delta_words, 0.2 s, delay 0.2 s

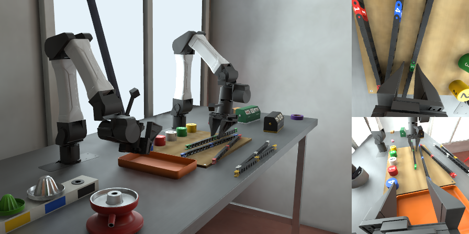R -80 283 1186, 60 36 71, 79 -13 -60, 75. L 159 372 1423, -12 99 -12, -79 -2 62, 29. Camera 388, 0 20 98, 100 -1 0

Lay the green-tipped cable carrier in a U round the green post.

L down 2 tipaway 0 close 9
